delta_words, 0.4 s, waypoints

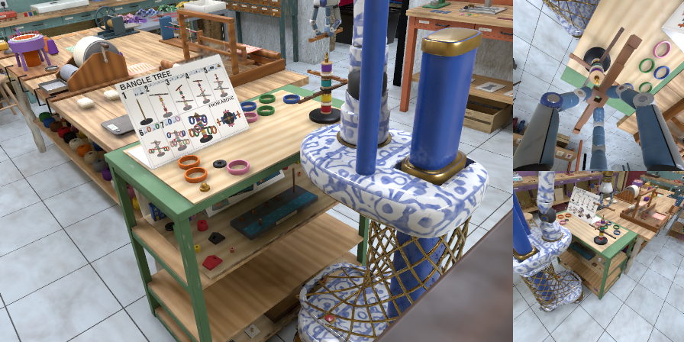R 219 369 1544, -2 100 0, -70 -1 71, 27, tips 0 -20 147, 19 11 147, -20 12 146. Base. Camera 1560, -4 51 86, 100 7 0

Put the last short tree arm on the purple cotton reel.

R right 7 down 4 away 5 cw 1 close 15t500514493i484488491m516490492 B500500500
